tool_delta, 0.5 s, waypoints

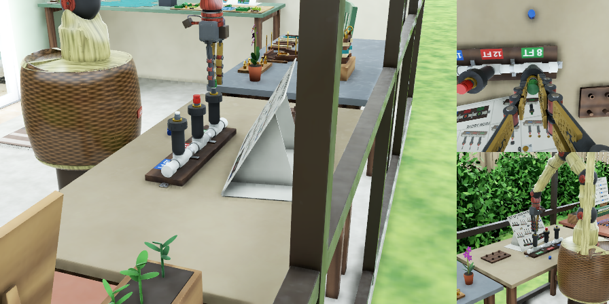R -49 433 1622, 0 100 0, 34 0 94, 18. Base. Camera 633, 0 38 92, 100 1 0

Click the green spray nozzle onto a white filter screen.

R500501504500500500492 B500500500
